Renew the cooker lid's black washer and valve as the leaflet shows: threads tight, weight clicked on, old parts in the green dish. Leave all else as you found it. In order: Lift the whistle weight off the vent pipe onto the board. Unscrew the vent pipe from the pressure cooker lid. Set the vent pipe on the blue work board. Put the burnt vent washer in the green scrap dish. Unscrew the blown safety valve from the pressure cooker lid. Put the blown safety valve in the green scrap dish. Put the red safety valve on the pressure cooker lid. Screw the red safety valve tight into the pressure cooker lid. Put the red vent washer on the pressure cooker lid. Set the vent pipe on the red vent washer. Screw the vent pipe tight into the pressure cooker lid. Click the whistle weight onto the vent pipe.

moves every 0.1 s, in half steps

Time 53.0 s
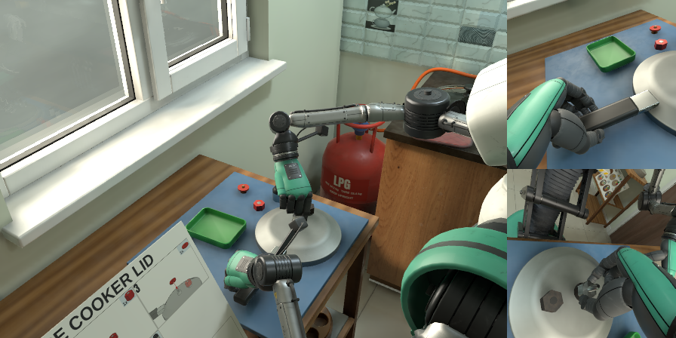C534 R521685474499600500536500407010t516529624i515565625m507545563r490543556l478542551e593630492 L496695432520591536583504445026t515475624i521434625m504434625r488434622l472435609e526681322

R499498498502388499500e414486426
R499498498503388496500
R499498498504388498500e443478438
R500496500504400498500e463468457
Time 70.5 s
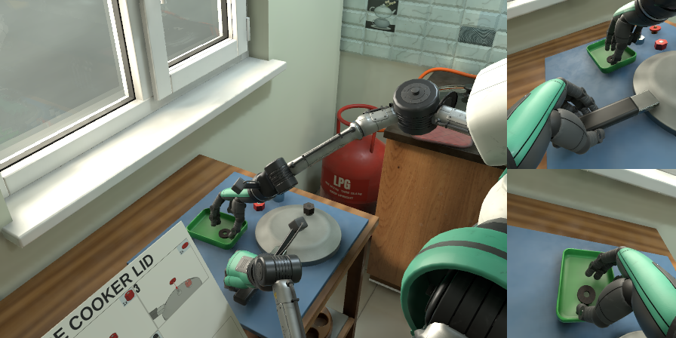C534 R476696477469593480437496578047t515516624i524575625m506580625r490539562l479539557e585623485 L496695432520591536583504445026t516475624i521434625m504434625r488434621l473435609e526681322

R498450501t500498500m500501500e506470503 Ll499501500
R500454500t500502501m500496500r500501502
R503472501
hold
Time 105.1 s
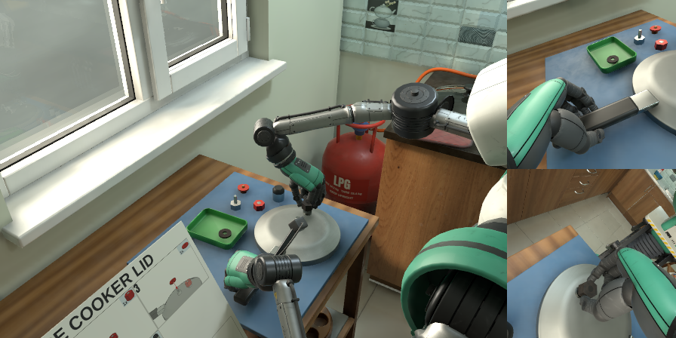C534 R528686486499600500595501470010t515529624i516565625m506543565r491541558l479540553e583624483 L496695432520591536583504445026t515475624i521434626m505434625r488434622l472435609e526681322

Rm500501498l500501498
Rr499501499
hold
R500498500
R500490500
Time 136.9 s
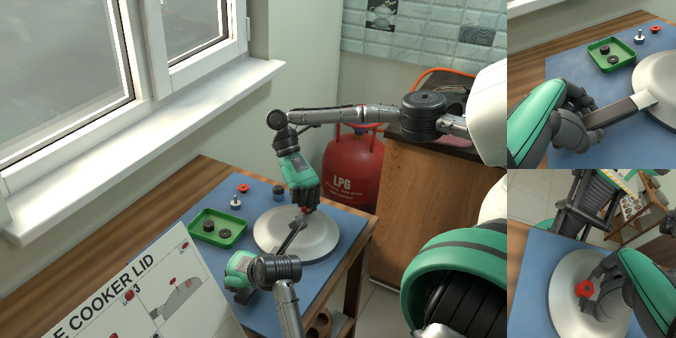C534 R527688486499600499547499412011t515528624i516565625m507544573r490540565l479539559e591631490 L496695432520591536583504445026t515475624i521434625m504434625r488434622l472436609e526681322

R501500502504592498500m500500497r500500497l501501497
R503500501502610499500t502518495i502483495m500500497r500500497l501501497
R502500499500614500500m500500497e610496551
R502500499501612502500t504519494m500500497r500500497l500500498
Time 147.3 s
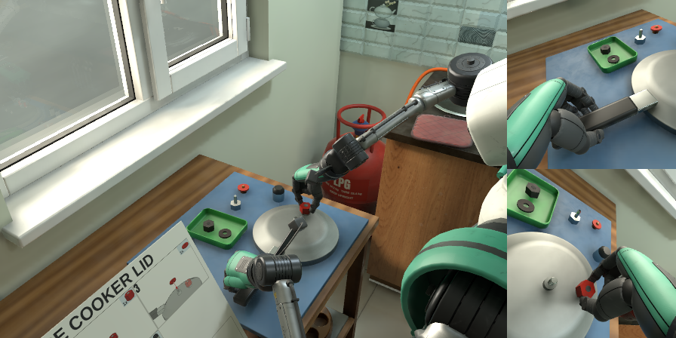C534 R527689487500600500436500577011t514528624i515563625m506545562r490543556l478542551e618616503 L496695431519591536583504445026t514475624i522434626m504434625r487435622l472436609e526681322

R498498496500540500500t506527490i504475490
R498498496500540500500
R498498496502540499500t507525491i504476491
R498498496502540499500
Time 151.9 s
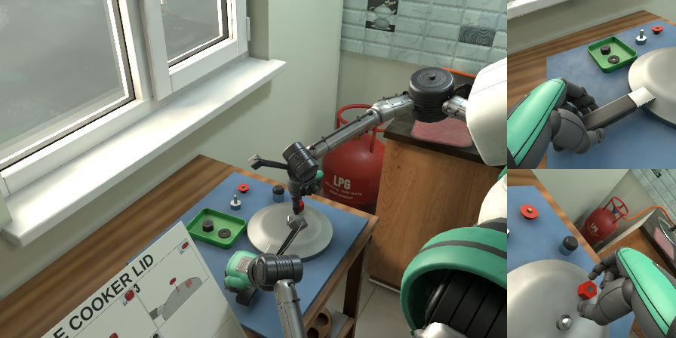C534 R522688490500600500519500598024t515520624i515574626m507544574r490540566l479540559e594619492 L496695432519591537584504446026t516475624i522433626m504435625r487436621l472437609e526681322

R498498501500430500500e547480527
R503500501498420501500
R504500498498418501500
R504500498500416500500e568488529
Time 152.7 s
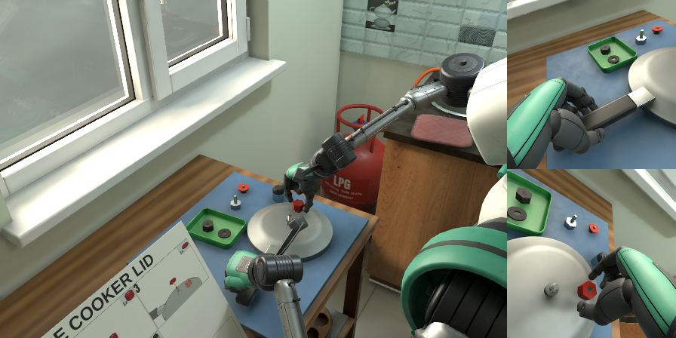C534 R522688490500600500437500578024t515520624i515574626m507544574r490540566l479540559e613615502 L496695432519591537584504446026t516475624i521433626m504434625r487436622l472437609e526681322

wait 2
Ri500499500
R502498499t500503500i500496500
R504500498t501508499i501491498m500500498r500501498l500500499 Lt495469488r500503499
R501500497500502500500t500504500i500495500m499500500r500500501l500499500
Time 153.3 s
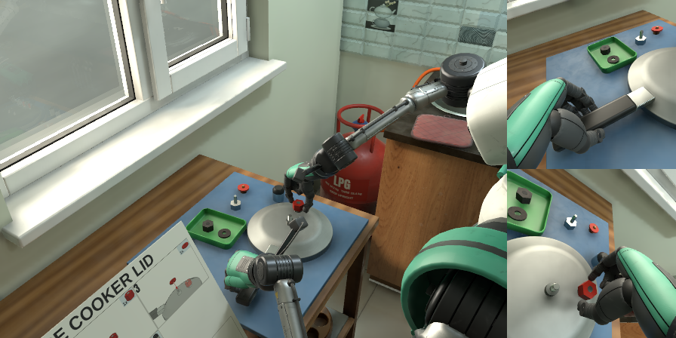C534 R523688489500600500438500578019t515522624i516570625m507544574r490540565l479540559e614615502 L496695432519591537584504446026t516475624i520433626m504434625r488436622l472437609e526681322

Rt500508500i500496500r500500501
R500498500t499507501i499498501m500500501
Rt500503500i500496500
Rt500498500i500495500
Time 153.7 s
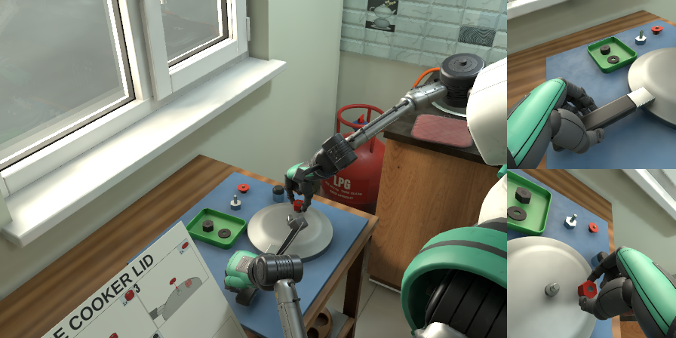C534 R523688489500600500438500579013t515527625i515566626m506544574r490540566l479539559e613615502 L496695432519591537584504446026t515475624i520433626m504434625r488436622l472437609e526681322

Rt500508498i501492498m500500499r500500499
Rt501518495i502485495m500500497r500500497l500501498
R501500497t502526491i503480492l501500497
R505498497500502500500m500500497r500500497l501501497
R509498495500504500500t502524492i503479492m500500497r500500497l501501497
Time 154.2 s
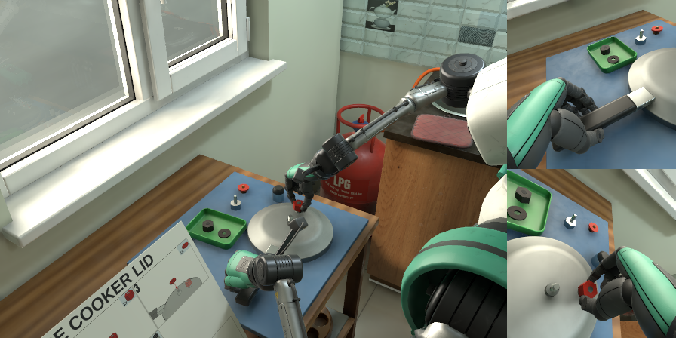C534 R523688489500600500439500579010t515529624i515564625m506544571r490540563l479539557e614615502 L496695432519591537584504446026t515475624i520433626m504434625r487436622l472437609e526681322

R512498493500506500500m500500497r500500497
R515498494500508500500m500500497r500500497l500500498
R519498492500508500500m500500497r500501497l500500498
R518498490500508500500
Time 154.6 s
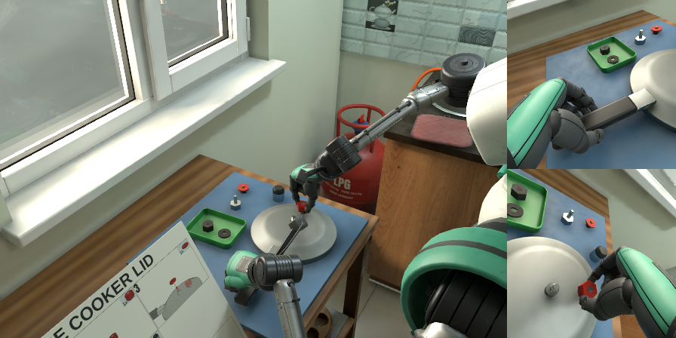C534 R526688488499600500443500582010t515529624i515564625m507544567r490540560l479540554e614615502 L496695432519591537584504446026t514475624i520433626m504434625r487435622l472436609e526681322

R516500491499508498500m500500497r500501497l500501498
R512500493499506498500
Rm500500497r500501498l500501498 Lt498470489i500518494
R504498498500502500500
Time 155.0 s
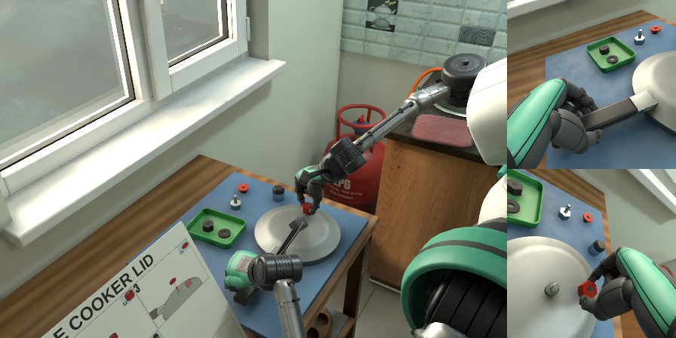C534 R528688486500600500446500584010t515529624i515564625m507544564r490541557l478541552e615616502 L496695432520591536584504445026t513475624i521434626m504434625r487434622l472435609e526681322

hold
Rm500501499r499502499
R501500502502502499500t502526491i504476491e497494499 Lt499469489i499517494
R501500502502514499500t502528490i505474490e483492493
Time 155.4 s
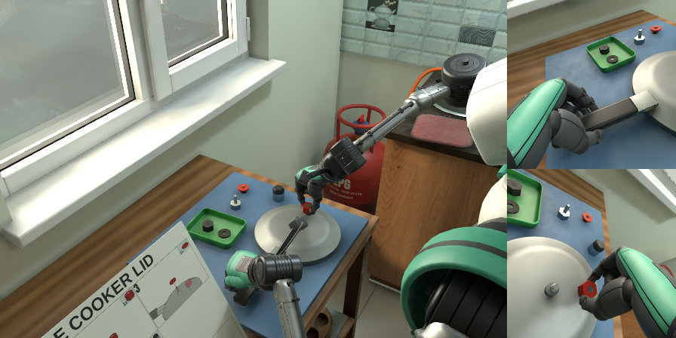C534 R528688486500600500447500585010t515529624i515564625m507545563r490543556l478541551e614615502 L496695432520591536584504445026t513475624i521434626m504434625r487434622l472435609e526681322

R500498500500526500500t502528489i505474489
R500498500500532500500
R498500496500532500500i497473488 Lt500469489
R499500498500532500500t502527489i496473488
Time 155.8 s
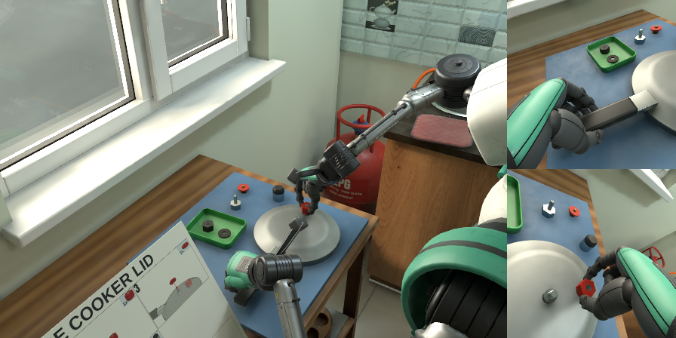C534 R528688486500600500463500593009t516530624i523564626m507545562r490543556l478541551e609615500 L496695432519591536584504445026t513475624i521434625m504434625r487435622l472435609e526681322

R500500500500532500500
R501498502499522498500t511529489i504476490
R501498502
Rt513529489 Lt501469489
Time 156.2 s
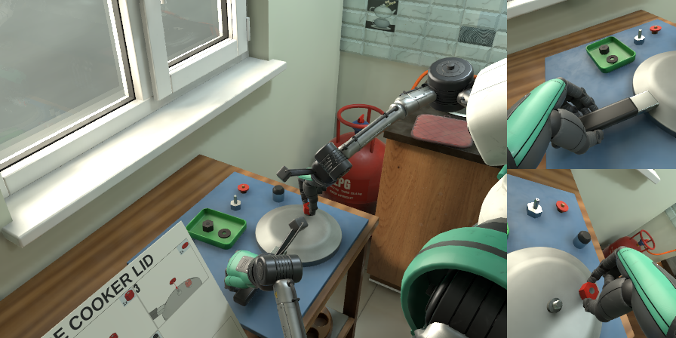C534 R528688486500600499480501598010t509528624i515562625m507545562r490543556l478541551e606616499 L496695432520591536583504445026t513475624i521434625m504434625r487434622l472435609e526681322

hold
hold
R503498501502508499500
R503498501502514499500t514530489i504477491
R503498501500516500500 Lt502469489
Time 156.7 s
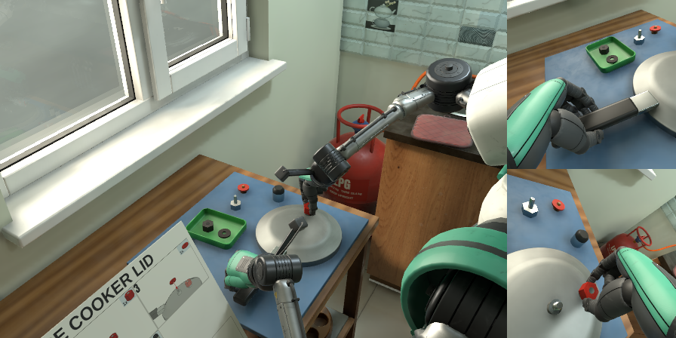C534 R528688486500600500485500599010t509528624i516563625m507545562r490543556l478541551e605617498 L496695432520591536583504445026t513475624i521434625m504434625r487434622l472435609e526681322

R503498501500518500500t515530489e487496493
R504500500500518500500
R504498498500516500500
R504498500500512500500
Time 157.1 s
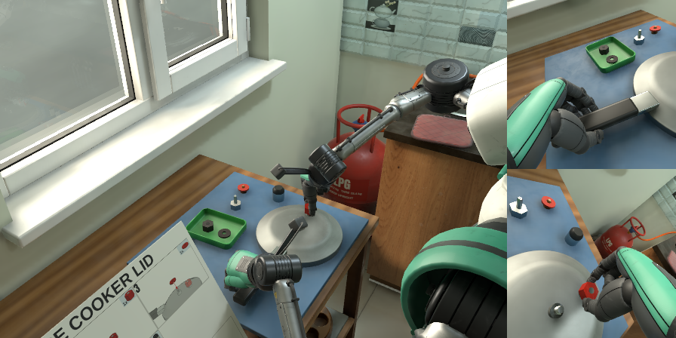C534 R529688486500600500496500600010t509528624i516563625m507545562r490543556l478541551e603617497 L496695432520591536583504445026t514475624i521434625m504434625r487434622l472435609e526681322

Rt516531488
Lt503469489l499503500
hold
Rt513524493i502483494
Rt505508498i501494498 Lt504469489i499516495l500504499
Rt500499500i500501500
Rt500499500
Rt500499500i499502500
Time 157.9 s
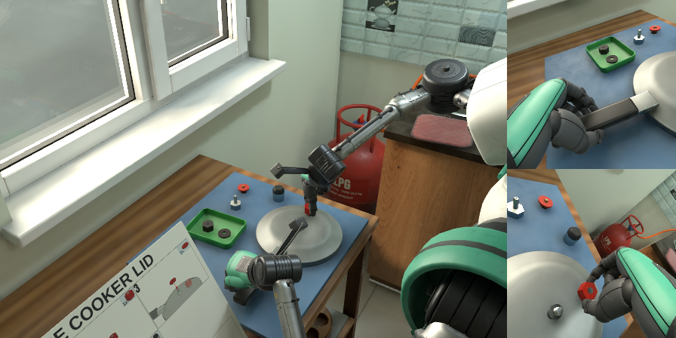C534 R529688486500600500497500600014t509526624i516565625m507545562r489543556l478541551e602617497 L496695432520591536583504445026t514475624i521434625m504434625r488434622l472435609e526681322

R499500498t501498500i500502500
Rt502494500i500505500m500499502r500499501l500499501
Rt504493500i500509500m500499506r500499502l501498503
Ri499509500m500498507r500498506l501498505
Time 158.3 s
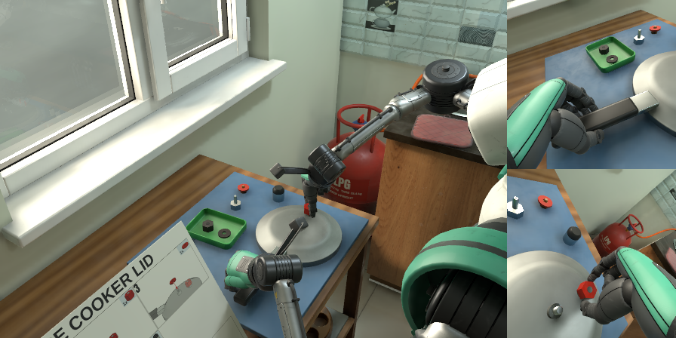C534 R529688486500600500498500600021t511521624i516570625m507544565r490542557l478540552e602617497 L496695432520591536583504445026t514475624i521434625m504434625r488434622l472435609e526681322

Rt503498500i499504500m500499507r500499504 L498500501
R500494500t502498500i499502500m499500506r500499507
R500470500t502498500i500502500l500500502
R498448501r500499503
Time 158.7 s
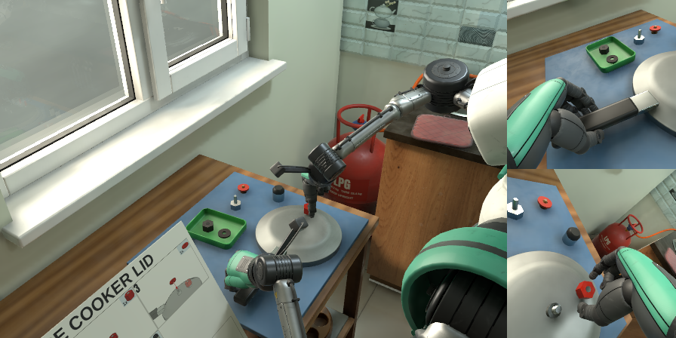C534 R529686486500600500498500600026t514518624i515576625m506543573r490541564l479539556e603616497 L496695432520591536583504445026t514475624i521434625m504434625r488435622l472435609e526681322

R498458501m500500501r500500502l500500502
hold
Rl501500502 Lt505469489m500508497r500505498
hold
hold
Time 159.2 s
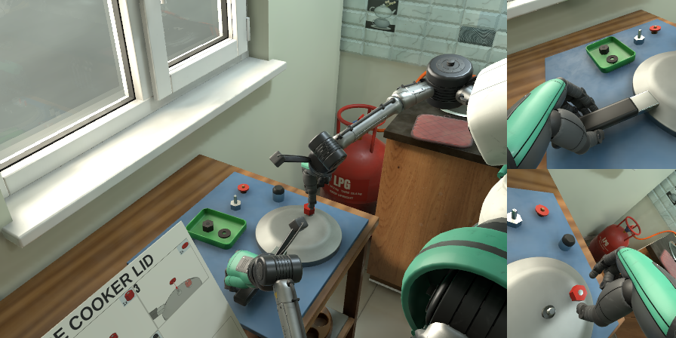C534 R529681486500600499498501600028t515517624i515577625m506543574r490541566l479539559e604614498 L496695432520591536583504445026t514476624i521434625m504434625r487435622l472435609e526681322

hold
Rt500499500i500501500m500500501
Rt500493502i501509502m500501512
Rt500483502i504517502m499513534
Rt500476499i505523499m499544547
Rt500478497i506519497m500558538
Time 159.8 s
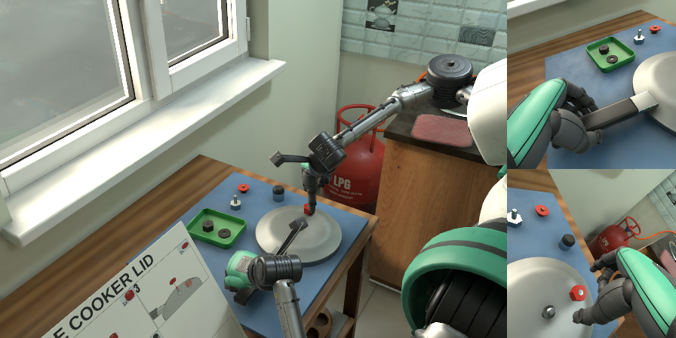C534 R529681486500600499498501600058t515501626i518594627m505556608r490541566l479539559e603614497 L496695432520591536583504445026t515476624i521434625m504434625r487435622l472436609e526681322

Ri505512497m501548517
Rm501526502
hold
hold
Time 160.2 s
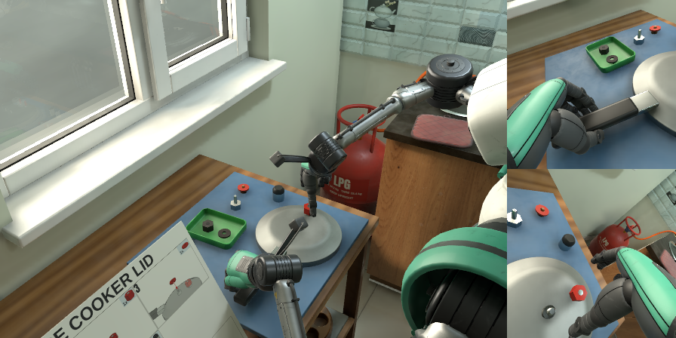C534 R529681486500600499498501600096t515488623i523606624m506605625r490541566l479539559e603614497 L496695432520591536583504445026t515476624i521434625m504434625r487435622l472436609e526681322

hold
hold
R483498514502490499500t500510501i500490501m500495500
R464496531500480500500t500515501i500485501m500489500
R450498546500474500500t500515501i500485501m500488500e496494497 Lt506468489r501504499
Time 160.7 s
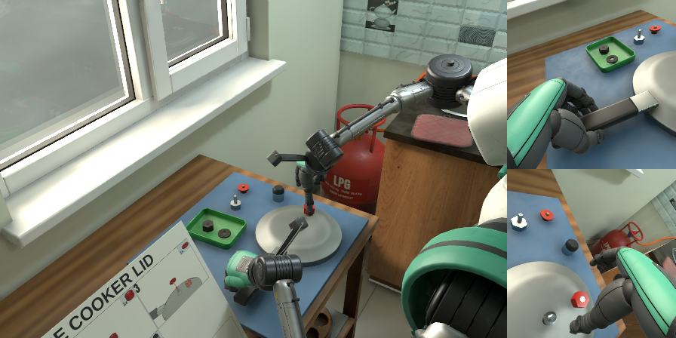C534 R525680488500600500491500600087t515496624i523596625m506601625r490541566l479539559e603614497 L496695432520591536583504445026t515476624i521434625m504434625r487435622l472436609e526681322

R440498553500470500500t500513500i500487500m500488500
R433498557501466502500t500513500i500487500m501488500
R431500558501466502500t500507500i500494500m501488500
R431500558501466502500t500505500i500495500m500489500
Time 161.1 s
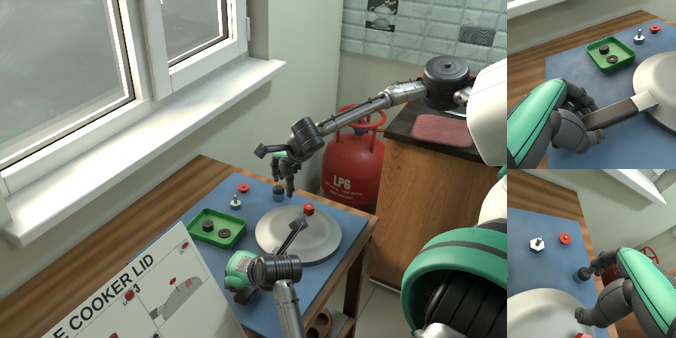C534 R512680500501600500469500595057t515511624i523581625m507585625r490541566l479539559e601615497 L496695432520591536583504445026t515475624i521434625m504434625r488435622l472436609e526681322

R431500558500466500500t500504500m500495500e481512490
R432500560499466503500t500502500i500499500m500499500e475514488
R433502557499464503500t501511499i500494500m500496499r500500498l500500499e469518485
R435508556501464502500t500501500i500499500m500499500r500499500l500500501e466524480
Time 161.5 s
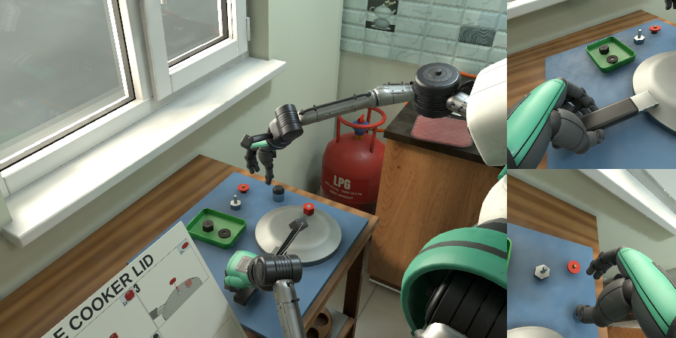C534 R498680512501600499446501584048t515516624i523579625m506580625r490541566l479539559e596618494 L496695432520591536583504445026t515475624i521434625m504434625r488435622l472436609e526681322

R439516552501468502500t501511499i500494500m500493499r500500498l500500499e463530475
R457528537499474503500t499496500i500502500m500501500r500500501l500500501
R475536521499482503500
R490526510m500503501r500500501
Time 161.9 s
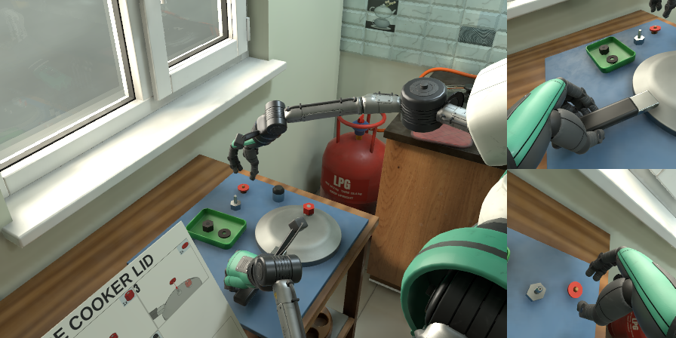C534 R489685520501600499431501573044t515518624i523577625m506577625r490540566l478539559e589624489 L496695432520591536583504445026t515475624i521434625m504434625r488435622l472436609e526681322

hold
R498500501501500502500
R500500500
R500502500t500503501i500497500m500497500
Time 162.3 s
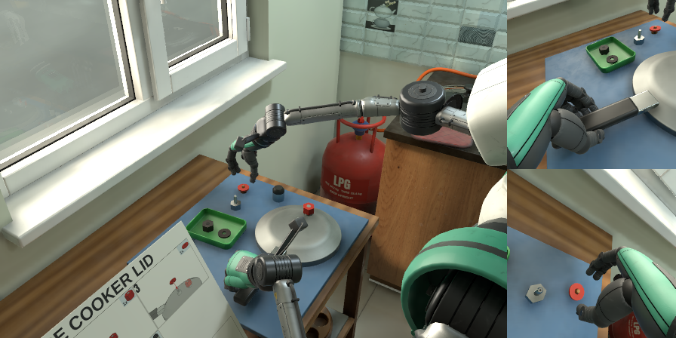C534 R489687520500600500430500572048t515515624i523578625m506579625r490540566l478539560e589625489 L496695432520591536583504445026t515475624i521434625m504434625r488435622l472436609e526681322

R498516501t501504500i500499500m500498499
R494530501t501513499i500494500m500494499r500500498l501500498
R494538501t500501500i501500500m500499500r501500500l501500500
R496536500t500510498i500494499m500495499r500500499l501500499
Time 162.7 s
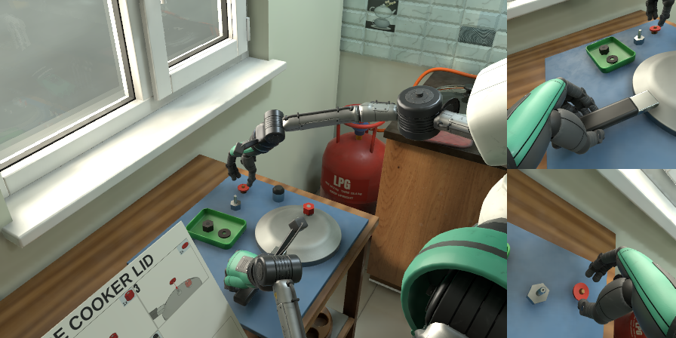C534 R488692521500600499431500572035t515524624i523574625m506574625r490540565l479539559e587628487 L496695432520591536583504445026t515475624i521434625m504434625r488435622l472436609e526681322

R498528501t500496501i500499500m500500501r500500501l500500501
R500520500
R500512500i500502501
Ri500501500
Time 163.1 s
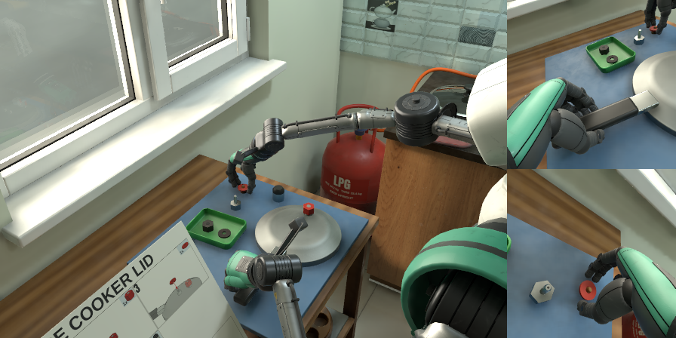C534 R488697521500600500431500572038t515521625i523573625m506574626r490540566l479539559e587631486 L496695432520591536583504445026t515475624i521434625m504434625r488435622l472436609e526681322

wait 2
R500498500t500502500i500498500m500498500
hold
R500498500t500506500i500495500m500494500
Rt500506500i500491500m500494500
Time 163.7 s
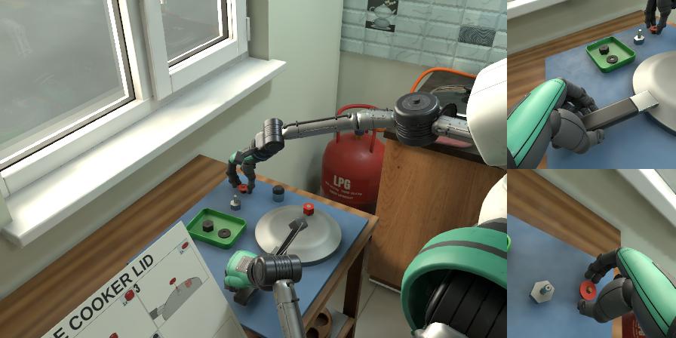C534 R488696521500600500431500572031t515524625i523570625m506570626r490540566l479539560e587631486 L496695432520591536583504445026t515475624i521434625m504434625r488435622l472436609e526681322

Rt500506500i500495500m500494500
Rt500502500i500495500m500494500
Rt500505499i500500499m500498499
Rt500510497i500498499m500497498r500500497l500501498
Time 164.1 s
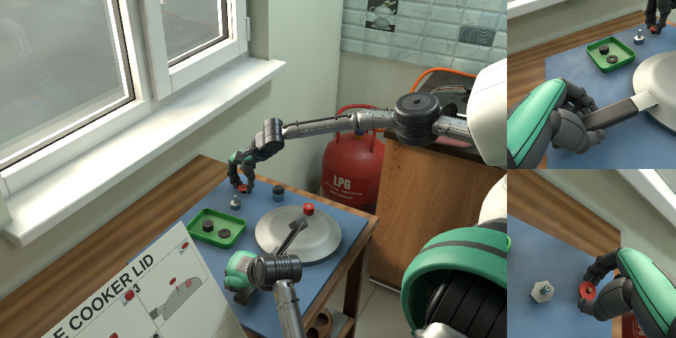C534 R488696521500600500431500572027t515525625i524567625m507567626r490540566l479539559e587631487 L496695432520591536583504445026t515475624i521434625m504434625r488435622l472436609e526681322

Rl501500497
Rt500507499r500500497l501500497
Rt500505499r500500497l501500498
Rr500500497l500500498 Lt507468488r500504499l500503500
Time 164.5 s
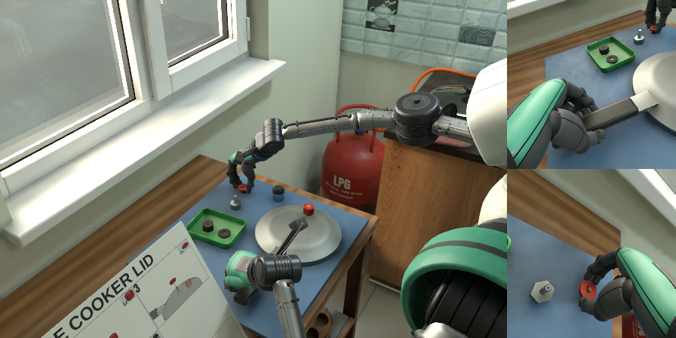C534 R488696521500600500431500572026t515526625i524567625m507568625r490540562l479539556e587631487 L496695432520591536583504445026t515475624i521434625m504434625r488435622l472436609e526681322

Rr500500497l500500498
R500494500
R500486500t501506499r500501498l500501499
R500478500
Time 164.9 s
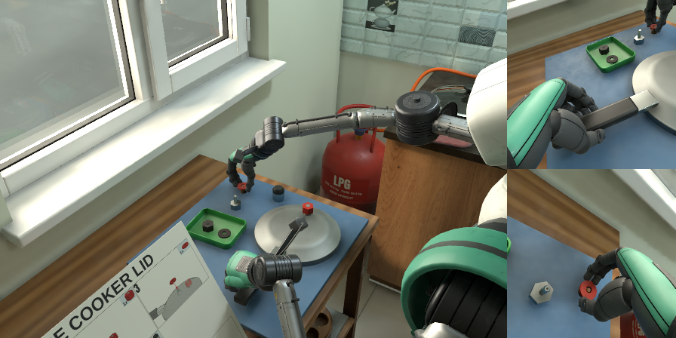C534 R488695521500600500431500572026t515526624i524567625m507568625r490540559l479540554e587630487 L496695432519591536583504445026t516475624i521434626m504434625r488435622l472436609e526681322

R500472500
R504462498500494500500e510474510
R510450490500486500500
R519440476500478500500
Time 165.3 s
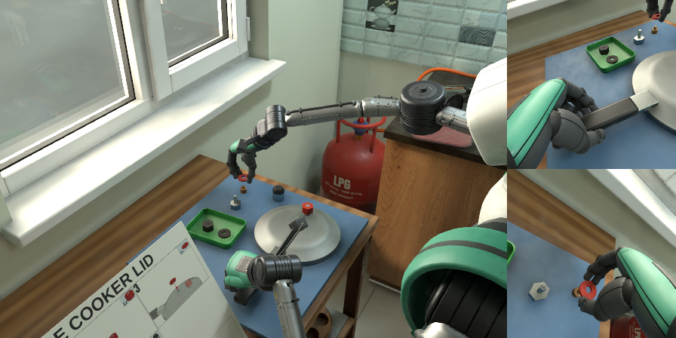C534 R488687520500600500427500569026t516526625i524567625m507568625r490541559l479540554e590625489 L496695432519591536583504445026t516475624i521434626m504434625r488435622l472436609e526681322

R531438460500472500500 Lt506468488l500504499
R543446445500468500500t500507499i499497500r499501499l500501499
R553466430499466498500t500508498i499496499
R557484421499466498500m500495499r500501498l500501498e567482531
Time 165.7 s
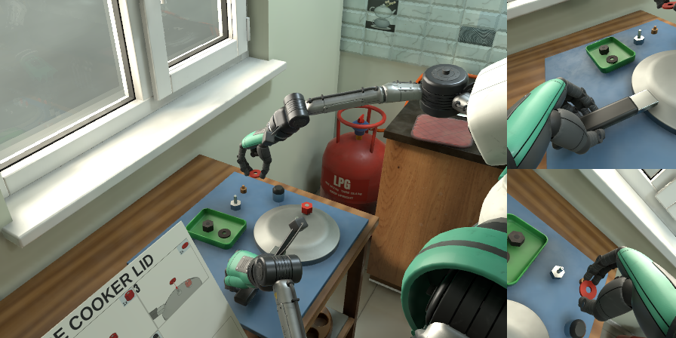C534 R498677507500600500413499549026t516527625i524567625m507568625r490542558l478541553e602619498 L496695432520591536583504445026t516475624i521434626m504434625r488435622l472437609e526681322

R561496419499468498500r500501498e562484525
R561500419497468499500t501508498e557490521
R561500416497468499500r500501499l500500499e555496518
R561502416499468498500e549500514
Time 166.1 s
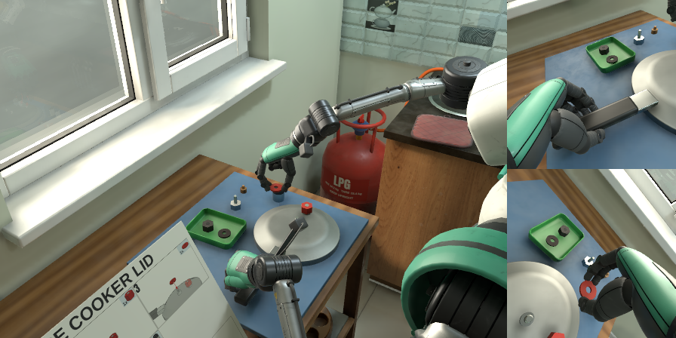C534 R510676490499600501404499528025t516526624i524567625m507567626r490543556l478542551e615617502 L496695432520591536583504445026t516475624i521434626m504434625r488435622l472437609e526681322

R560500417499468498500e545500512
R554502427498470496500e539498508
R542500443497476499500
R525500463497486499500
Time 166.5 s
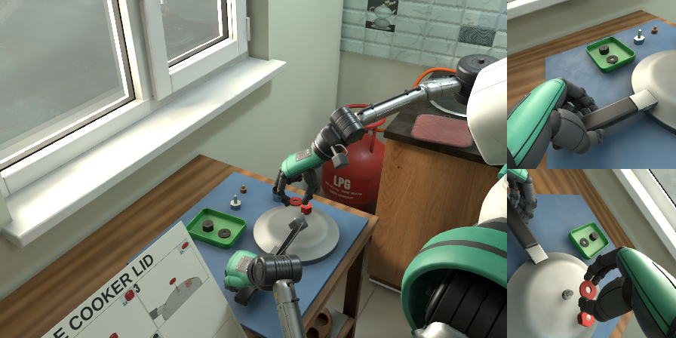C534 R520676476499600500400499509025t516526624i524567625m507567626r490543556l478541551e623617504 L496695432519591536583504445026t516475624i521434626m504434625r488435622l472437609e526681322

R514502483499494498500 Lt504468489
hold
hold
R498500501
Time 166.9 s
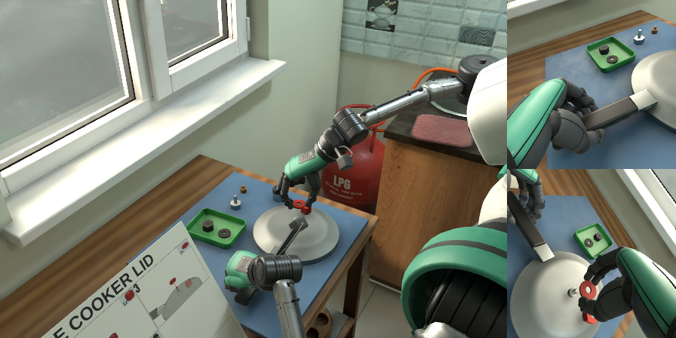C534 R521676475500600500400500508025t516526624i524567625m507567626r490543556l478541551e624617505 L496695432519591536583504445026t516475624i521434626m504434625r488435622l472437609e526681322

hold
hold
hold
R497500499
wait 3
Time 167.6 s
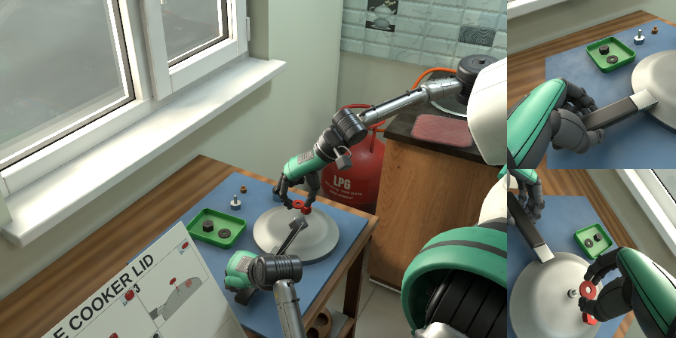C534 R521676475500600500400500508025t516526624i524567625m507567626r490543556l478541551e623617504 L496695432519591536583504445026t516475624i521434626m504435625r488435622l472437609e526681322

R499516498
R496530497
R495538496
R495534496
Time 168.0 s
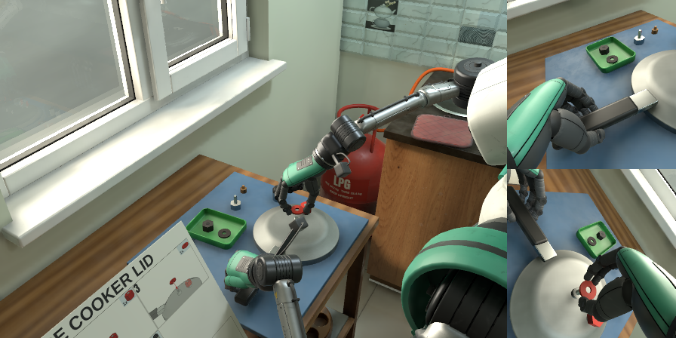C534 R520682475500600500400500508025t516526624i524567625m507567626r490543556l478541551e622619504 L496695432519591536583504445026t516475624i521434626m504435625r488435622l472437609e526681322

R496520497
hold
R500500500
hold
hold
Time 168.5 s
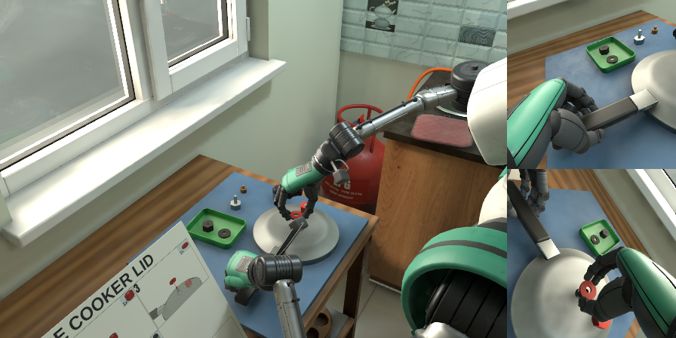C534 R520684474500600500400500508025t516526624i524567625m507567626r490543556l478541551e621621504 L496695432519591536583504445026t516475624i521434626m504435625r488435622l472437609e526681322

R500502500
R500504500
R500506500
R500508500
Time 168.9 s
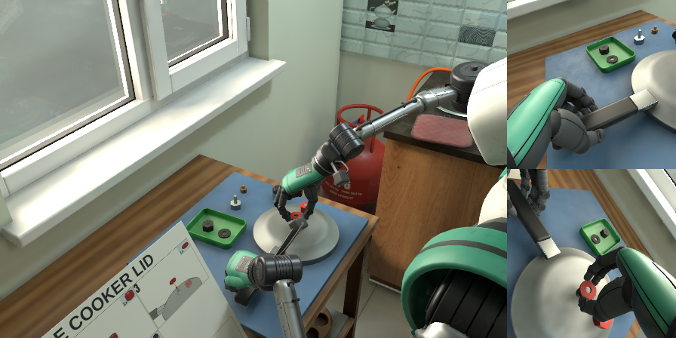C534 R520685474500600500400500508025t516526624i524567625m507567626r490543556l478541551e621621504 L496695432519591536583504445026t516475624i521434626m504435625r488435622l472437609e526681322

R500510500
R500510500
R500510500
R500510500
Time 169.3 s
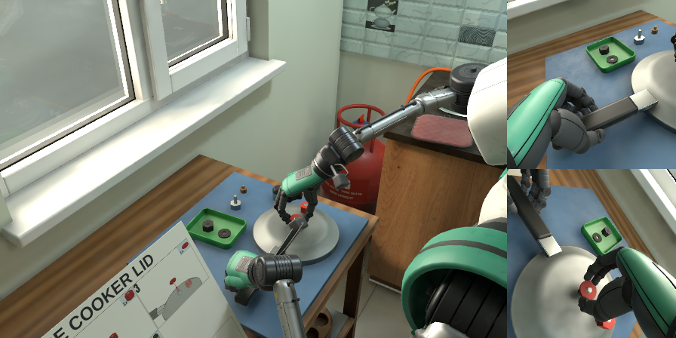C534 R520687474500600500400500508025t516526624i524567625m507567626r490543556l478541551e621622504 L496695432519591536583504445026t516475624i521434626m504435625r488435622l472437609e526681322

R500510500
R500506500
R500502500
Lt503468488m500507497
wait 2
Rt500504499i500498500m500497499
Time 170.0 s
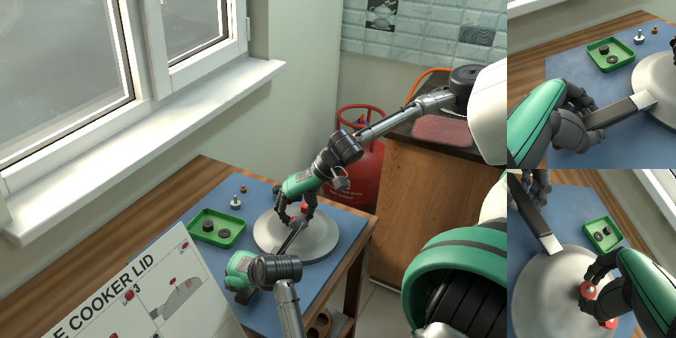C534 R520689475500600500400500508025t516526624i524567625m507567626r490543556l478541551e621623504 L496695432519591536583504445026t516475624i521434626m504435625r488435622l472437609e526681322

Rt499500500i500499500m500499500
Rt500499500i500501500m500501500
Rt500499500i500502500m500502500
Rt501498500i500503500m500503500
